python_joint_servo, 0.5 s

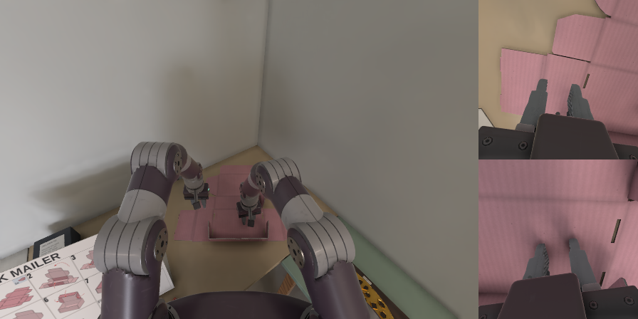R joints -20 54 22 78 0 27 7, 474 -36 15, 0 0 -100, 23 -97 0, 30. L joints -2 44 19 85 -2 30 6, 509 176 86, 4 1 -100, 3 -100 -1, 30. Torso joints 742. Base. Camera 22 1 823, 72 0 -69, 1 -100 0
right.servo_j([-0.352, 0.937, 0.385, 1.359, 0.002, 0.463, 0.119])
right.gripper.move(0.030)
left.servo_j([-0.039, 0.767, 0.334, 1.483, -0.034, 0.516, 0.102])
left.gripper.move(0.030)
torso.move(0.742)
base.move(0.000, 0.000, 0.000)

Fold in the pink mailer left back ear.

right.servo_j([-0.351, 0.960, 0.385, 1.342, 0.002, 0.455, 0.122])
left.servo_j([0.053, 1.126, 0.203, 1.091, -0.054, 0.709, -0.004])
